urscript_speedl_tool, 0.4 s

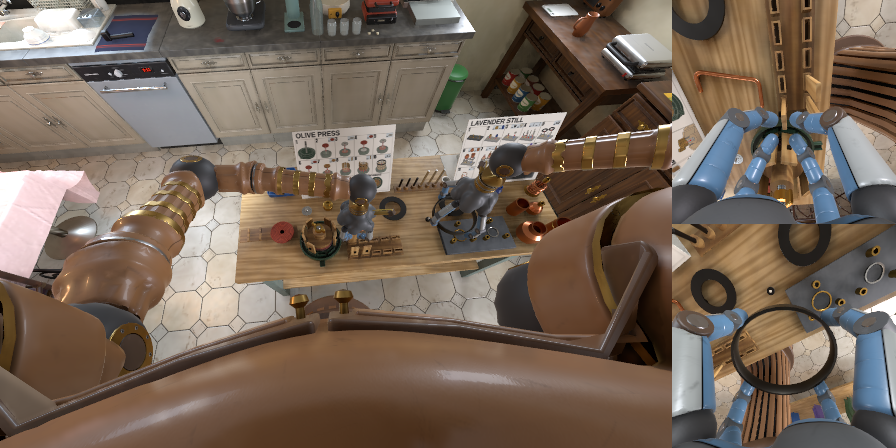R 415 721 371, 0 100 0, 37 0 -93, 140, tips 0 -79 180, 79 0 179, 0 80 179, -80 0 179. L 68 803 344, 0 100 0, 71 0 -70, 31, tips 0 25 179, 25 0 179, 0 -25 179, -25 0 179. Base. Camera 1743, 0 91 42, 100 0 0

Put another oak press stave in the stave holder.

speedl(in_tool([0.000, 0.000, 0.000, 0.00, 0.00, 0.00]), a=5) # right
rq_move(92) # right
set_thumb([0.000, 0.000, 0.000]) # right
set_index([0.000, 0.000, 0.000]) # right
set_middle([0.000, 0.000, 0.000]) # right
set_ring([0.000, 0.000, 0.000]) # right
speedl(in_tool([-0.056, -0.102, -0.126, 0.00, -0.01, 0.61]), a=5) # left
rq_move(210) # left
set_thumb([0.000, 0.000, 0.000]) # left
set_index([0.000, 0.000, 0.000]) # left
set_middle([0.000, 0.000, 0.000]) # left
set_ring([0.000, 0.000, 0.000]) # left
set_base([0.000, 0.000, 0.000])
